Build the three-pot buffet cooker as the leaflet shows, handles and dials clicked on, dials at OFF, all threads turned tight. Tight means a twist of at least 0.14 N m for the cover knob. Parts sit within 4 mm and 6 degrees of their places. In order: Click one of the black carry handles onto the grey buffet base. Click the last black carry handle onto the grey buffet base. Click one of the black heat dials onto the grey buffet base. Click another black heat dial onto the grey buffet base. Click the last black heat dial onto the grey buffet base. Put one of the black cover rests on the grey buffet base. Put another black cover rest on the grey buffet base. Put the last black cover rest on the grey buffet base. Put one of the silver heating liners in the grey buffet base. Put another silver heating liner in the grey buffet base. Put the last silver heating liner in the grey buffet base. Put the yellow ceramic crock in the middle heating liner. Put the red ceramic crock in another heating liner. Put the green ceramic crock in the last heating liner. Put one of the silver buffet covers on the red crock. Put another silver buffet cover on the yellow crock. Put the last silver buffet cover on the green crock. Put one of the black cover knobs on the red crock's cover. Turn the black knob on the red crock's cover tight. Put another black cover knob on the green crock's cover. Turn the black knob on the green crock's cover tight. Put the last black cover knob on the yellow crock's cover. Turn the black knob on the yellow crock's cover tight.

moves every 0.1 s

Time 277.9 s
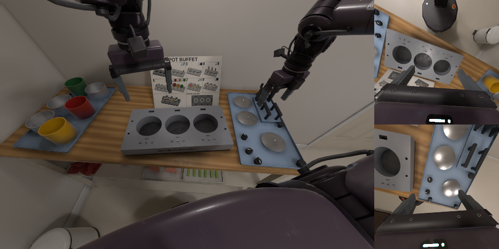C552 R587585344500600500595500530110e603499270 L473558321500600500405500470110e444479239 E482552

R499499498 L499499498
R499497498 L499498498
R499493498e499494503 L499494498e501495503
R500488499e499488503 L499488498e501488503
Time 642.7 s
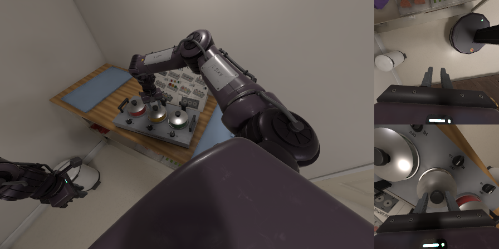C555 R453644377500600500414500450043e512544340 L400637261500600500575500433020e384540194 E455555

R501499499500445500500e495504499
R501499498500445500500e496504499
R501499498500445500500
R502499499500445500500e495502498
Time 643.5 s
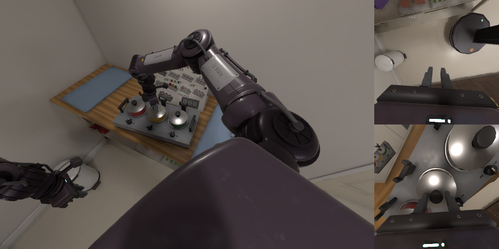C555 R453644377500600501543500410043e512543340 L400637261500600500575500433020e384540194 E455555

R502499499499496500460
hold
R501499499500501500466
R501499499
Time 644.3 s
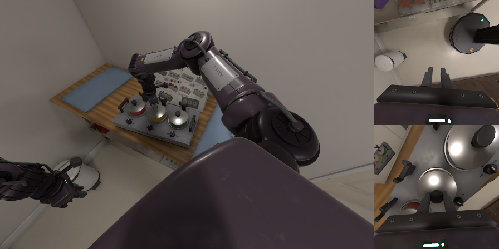C555 R453643377500600500531500405032e512544340 L400637261500600500575500433020e384540194 E455555

R502500498501541500500
R502501498501549500500
R501501499500552500500
R501501499500553500500
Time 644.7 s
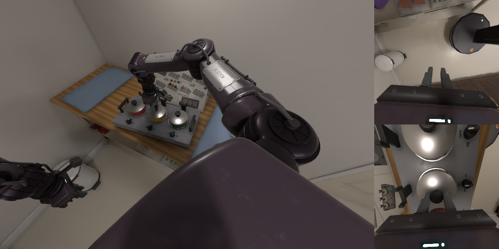C555 R453643377500600500458500409032e513549341 L400637261500600500575500433020e384540194 E455555

R501501499501553500500
R501501499500553500500e495505498
R502501499500553500500
R501501499501553499500e494503497
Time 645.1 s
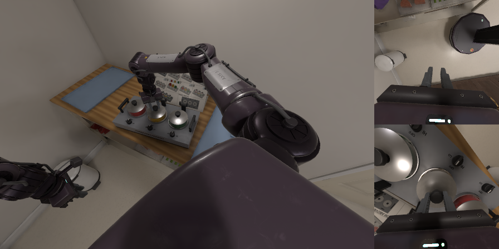C555 R453644377500600500405500469032e514551341 L400637262500600500575500433020e384540195 E455555

R502501499500553500500e494500499
R502501499500553500500
R501501499500554499500e492502496
R501501498500553500500e494499498
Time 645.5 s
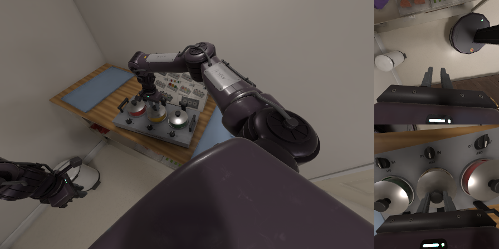C555 R452643377500600500413500549032e514551341 L400637261500600500575500433020e384540195 E455555

R501501498500552500500
R501501498500553500500e494502498
R501501498500553500500
R501501498499553500500e492501498
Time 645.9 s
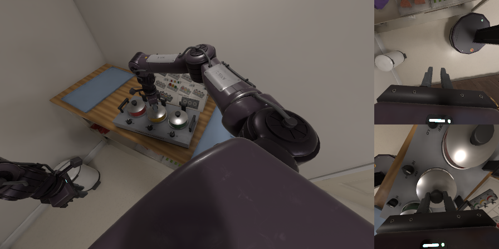C555 R453644377500600500477500597032e514552341 L399638262500600500575500433020e384540195 E455555

R502501498500553500500
R501501498500553500500e493503499
R501501498499553500500e492500497
R501501498500553500500e494500497
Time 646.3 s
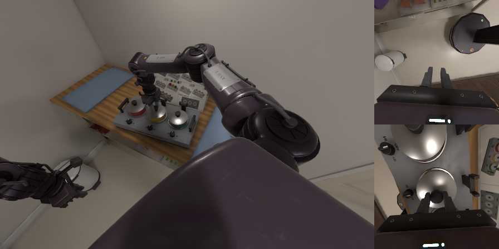C555 R453644377500600500556500583032e514552341 L400638262500600500575500433020e384540195 E455555

R501501498500552500500e495502497
R501501498500548500500e495502497
R501501498500538500500
R501501498500525501511
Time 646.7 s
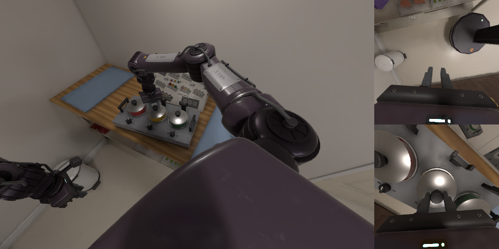C555 R453643377500600500595500532032e514551341 L400637261500600500575500433020e384540195 E455555

R501501498500513501500
hold
hold
hold
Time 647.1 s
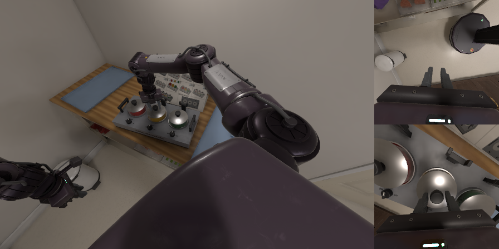C555 R453644377500600500597500525043e514552341 L400637261500600500575500433020e384540194 E455555

R502499499
R502498499500497500500
R501498499500486500500e492496497
R501499498500473500500
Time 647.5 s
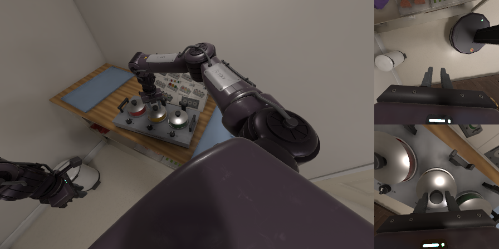C555 R453644377500600500592500540043e514551341 L400637261500600500575500433020e384540194 E455555

R501499498500460500500
R501499499500452500500
R501499499500449500500e491491497
R501499498500448500500
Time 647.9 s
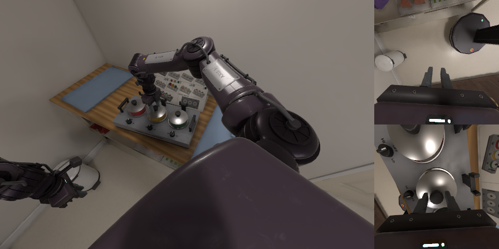C555 R453644377500600500541500591043e513548341 L400637261500600500575500433020e384540194 E455555

R501498498500448500500
R502499499500448500500
R502499499500448500500
R501499499500448500500e494501499
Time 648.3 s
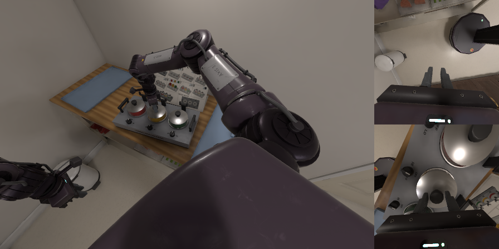C555 R453644377500600500462500593043e512543340 L400637261500600500575500433020e384540194 E455555

R501499498500448500500e496506500
R502499499500448500500
R501499499500448500500e494503498
R501499498500448500500
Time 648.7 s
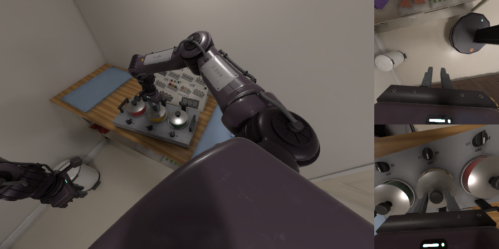C555 R453644377500600500407500537043e512544340 L400637261500600500575500433020e384540194 E455555

R502499498500448500500e496503499
R501498499500448501500
R502499499500448500500e495503498
R501499499500448500500
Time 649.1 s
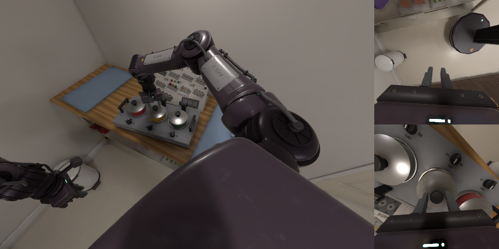C555 R453644377500600500409500458043e512544340 L400637261500600500575500433020e384540194 E455555

R501499499500448500500e495503499
R501498499500452501500
R502500499500471500500
R501499499500490500500
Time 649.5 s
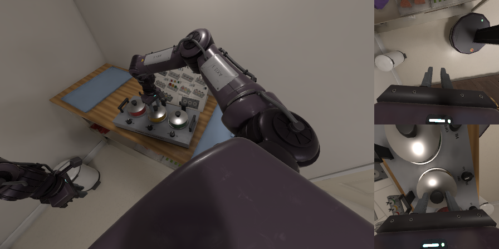C555 R453644377500600500446500416043e512543340 L400637261500600500575500433020e384540194 E455555

R501499498
hold
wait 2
R502499499500478500500e496506499
R501499499500455500500e496507500
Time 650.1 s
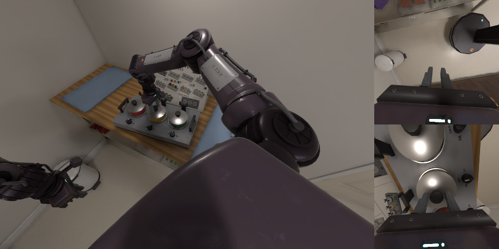C555 R453644377500600500459500409043e512543340 L400637261500600500575500433020e384540194 E455555

R501499498500449500500e496505500
R501499498501449500500
R501499499500449500500e494501499
R501498499500452500500
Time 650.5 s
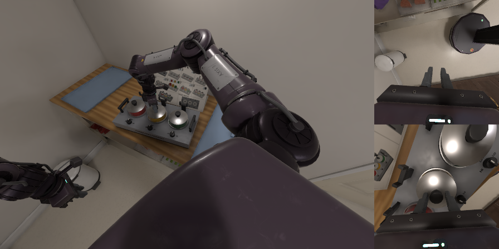C555 R453644377500600500536500407043e512544340 L400637261500600500575500433020e384540194 E455555

R502499499500463500500
R501499499500475500460
R501499498500487500460
R501499499500496500460
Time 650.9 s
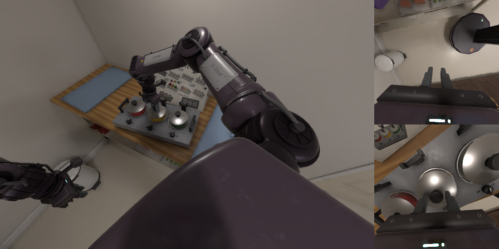C555 R453644377500600500571500429038e511542340 L400638261500600500575500433020e384540194 E455555

R502499499500500500461
hold
hold
R501499499500503500500
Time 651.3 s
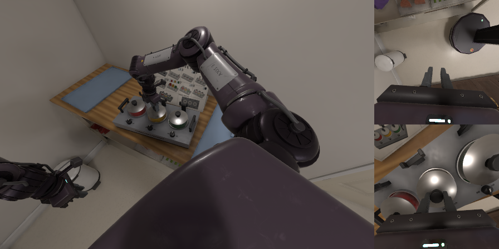C555 R453644377500600500570500429032e511542340 L400638261500600500575500433020e384540194 E455555

R501499499500515500500
R501500499500529500500
R502500499500542500500
R502501498500551500500
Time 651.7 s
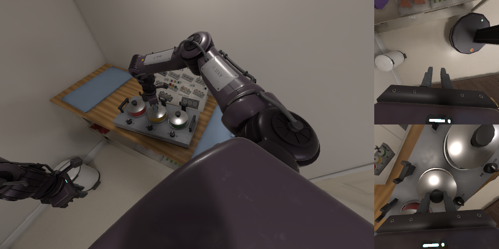C555 R453644377500600500526500403032e512544340 L400638261500600500575500433020e384540194 E455555

R502501498500554500500
R501501498500554500500
R501501499500554500500
R501501499500554500500
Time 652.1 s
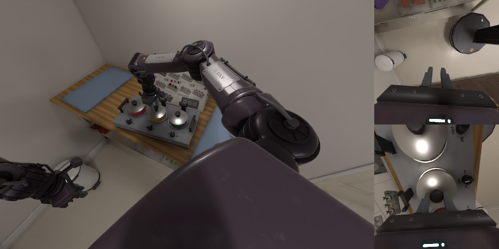C555 R453644377500600500445500416032e513550341 L400638261500600500575500433020e384540195 E455555

R501502498500554500500
R501502498501554500500e496507499
R501503498500555500500e495500497
R501504498500555500500
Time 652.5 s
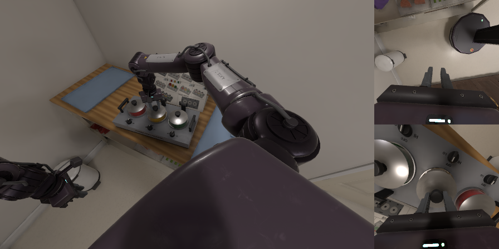C555 R453644377500600500401500486032e513551341 L400637262500600500575500433020e384540195 E455555

R501505498500554500500e494505499
R501506498500554500500e494503498
R500506498500554500500e494506498
R500507498500554500500e494505498
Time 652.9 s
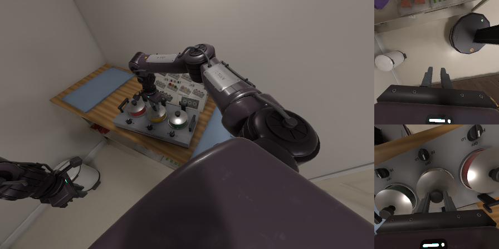C555 R453644378500600500424500565032e513552342 L399637262500600500575500433020e384540195 E455555

R500507498500553500500e494504498
R500507498500550500500e495505498
R500507498500540500500e494506499
R500507498500530500500e495504498
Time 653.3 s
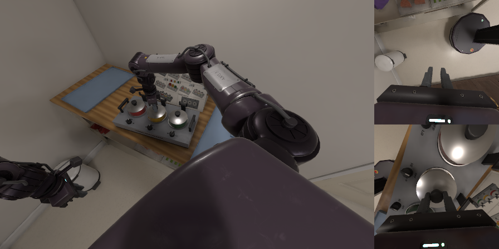C555 R452644378500600500482500598032e513552342 L399637262500600500575500433020e384540195 E455555

R500507499500523500500e495501497
R500507499500519500500
R500507499500518500500
R500507499500518500500
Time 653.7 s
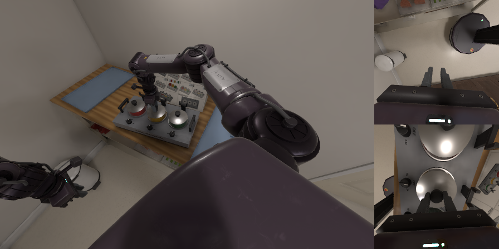C555 R452644378500600500514500599032e513552342 L399637262500600500575500433020e384540196 E455555

R500507499500518500500e494501498
R500507499500518500500
R500507499500517500500
R500507499500517500500
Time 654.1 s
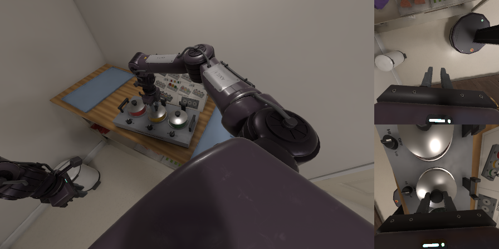C555 R452644378500600500541500591032e513552342 L399637262500600500575500433020e384540196 E455555

R500506499500518500500e495502498
R500506499500518500500e496501497
R500506499500518500500e495504498
R500506499500518500500
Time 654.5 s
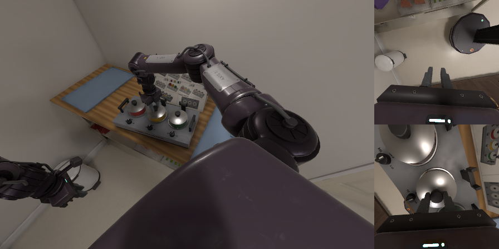C555 R452644378500600500565500576032e513552342 L399637262500600500575500433020e384540195 E455555

R501506499500518500500
R501506499500518500500e495502498
R501506499500517500500e495502498
R501506499500514500500e496505498
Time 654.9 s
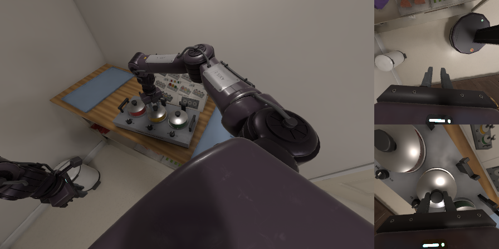C555 R452644378500600500582500557032e513552341 L399637262500600500575500433020e384540195 E455555

Re496504498
R502506499500502500500
hold
hold
R502503499
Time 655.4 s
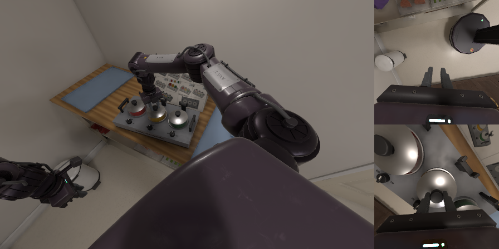C555 R452644377500600500584500554032e513552341 L399637262500600500575500433020e384540195 E455555

R502501499500501500518
R502500499
hold
R502500498500499500500
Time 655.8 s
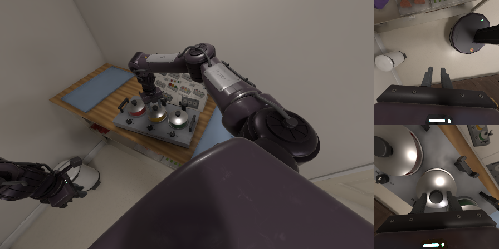C556 R453644377500600500585500553050e514552341 L400637261500600500575500433020e384540194 E455555

hold
hold
hold
hold
R501489498e496494499
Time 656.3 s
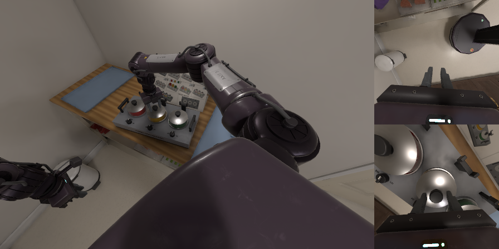C555 R453643377500600500585500553050e514551341 L400637261500600500575500433020e384540194 E455555

R502477498e498482500
R506467494e505473501
R510463488500500500530e512471502
R517463480e522473503
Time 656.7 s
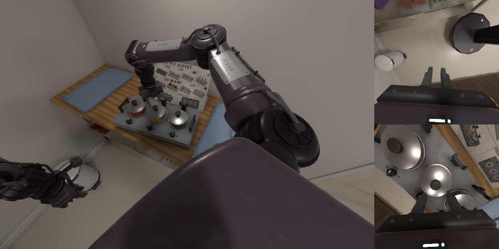C555 R456629373500600500584500554050e519541342 L400637261500600500575500433020e385540194 E455555

R522464473e528473502
R522469474e525473499
R518475478e519480498
R513482483e512488498
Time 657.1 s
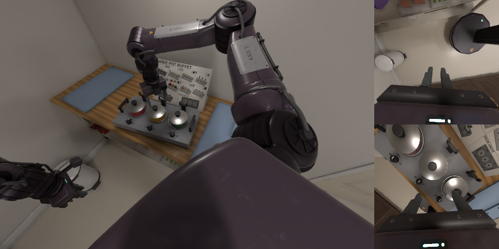C555 R464617363500600501584500554080e532529343 L399637262500600500575500433020e384540195 E455555

R508488489e506495499
R504493494
hold
hold
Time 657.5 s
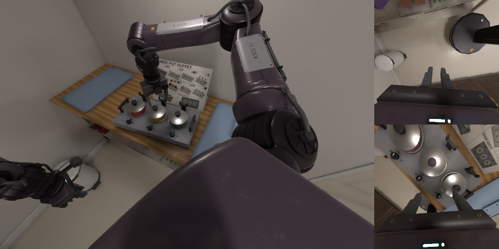C555 R465614361500600500584500554080e535528342 L399637262500600500575500433020e384540194 E455555

hold
hold
hold
hold
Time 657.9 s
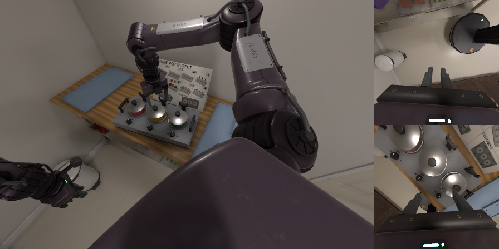C555 R465614361500600500584500554080e535528342 L400637261500600500575500433020e384540194 E455555

hold
hold
hold
hold
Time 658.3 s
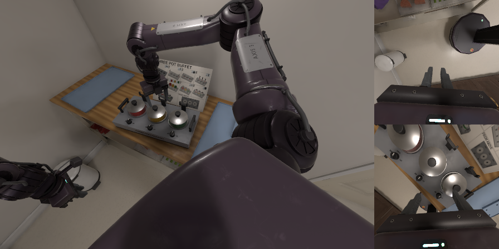C555 R465614361500600500584500554080e535528342 L400637261500600500575500433020e384540194 E455555

done
